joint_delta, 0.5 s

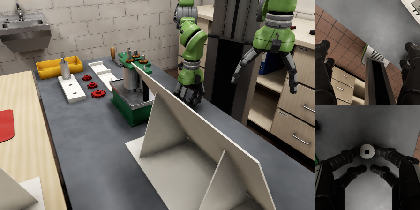R joints -40 -4 40 60 140 118 25, 405 71 867, -1 0 -100, -91 42 0, 23, tips 18 -20 145, 18 19 145, -18 12 143, -18 -10 143. L joints 20 -19 83 54 110 159 -162, 456 337 1060, 0 0 -100, 32 -95 0, 126, tips 18 74 147, 18 -74 147, -18 -74 147, -18 74 147. Torso joints 824. Base. Camera 1089 503 1345, -64 -56 -52, -65 76 -1

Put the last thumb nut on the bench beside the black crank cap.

R531464627512395667357508t500493500i500505500m500510501r500489501 L500501494504503497502500 B500500500
